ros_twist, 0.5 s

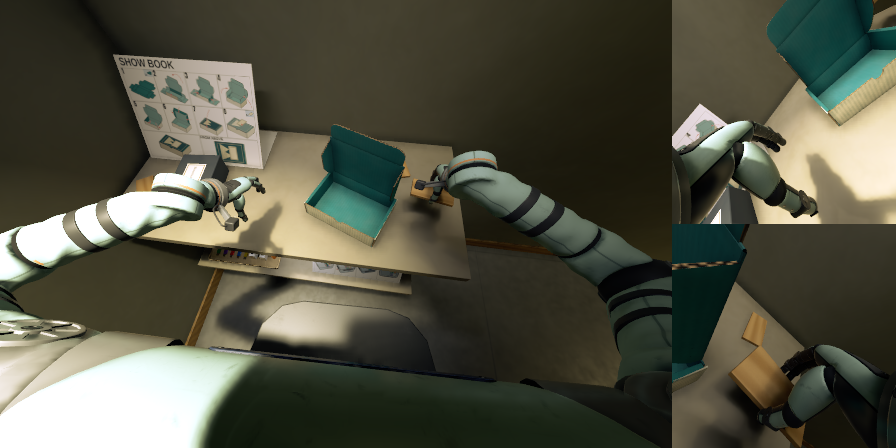R 498 -214 108, 1 0 -100, 98 -19 1, 50, tips 13 9 105, 18 71 105, 4 71 106. L 404 252 126, 8 -2 -100, -96 26 -9, 73, tips 13 4 104, 18 -82 105, 3 -82 106. Base. Head 6 56. Camera 110 7 601, 47 5 -88, 10 -100 -1

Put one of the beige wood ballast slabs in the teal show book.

right_twist: {linear: {x: -0.193, y: 0.104, z: 0.012}, angular: {x: 0.00, y: 0.00, z: 0.02}}
right_gripper: {position: 0.035}
right_thumb: {thumb_x: 0.000, thumb_y: 0.000, thumb_z: 0.000}
right_index: {index_x: 0.000, index_y: 0.000, index_z: 0.000}
right_middle: {middle_x: 0.000, middle_y: 0.000, middle_z: 0.000}
left_twist: {linear: {x: 0.000, y: 0.000, z: 0.000}, angular: {x: 0.00, y: 0.00, z: 0.00}}
left_gripper: {position: 0.073}
left_thumb: {thumb_x: 0.000, thumb_y: 0.000, thumb_z: 0.000}
left_index: {index_x: 0.000, index_y: 0.000, index_z: 0.000}
left_middle: {middle_x: 0.000, middle_y: 0.000, middle_z: 0.000}
cmd_vel: {linear: {x: 0.000, y: 0.000}, angular: {z: 0.000}}
head: {pan: 0.00, tilt: 0.00}
